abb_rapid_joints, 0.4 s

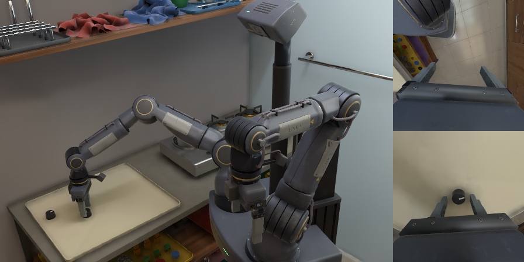R joints 28 56 22 62 -42 64 21, 590 -375 835, 0 0 -100, 31 95 1, 55. L joints 38 -31 21 108 -8 94 -20, 219 306 1168, 0 0 -100, 0 100 0, 110. Torso joints 510. Base. Camera 531 1015 1781, -25 -86 -44, -95 30 -5
T_ROB_R: MoveAbsJ [28.1,55.9,21.9,62.5,-41.9,64.2,21.1], vmax, fine, tool0;
T_ROB_R: g_MoveTo 55.1;
T_ROB_L: MoveAbsJ [37.8,-30.6,21.3,108.4,-8.3,94.0,-19.7], vmax, fine, tool0;
T_ROB_L: g_MoveTo 110.0;
Set_torso [510.0];
Set_base [0.0,0.0,0.0];

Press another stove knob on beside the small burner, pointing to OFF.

T_ROB_R: MoveAbsJ [28.8,57.3,22.7,62.5,-43.3,63.2,21.7], vmax, fine, tool0;
T_ROB_L: MoveAbsJ [37.8,-30.7,21.3,108.3,-8.3,94.1,-19.7], vmax, fine, tool0;
Set_base [0.1,0.0,0.0];
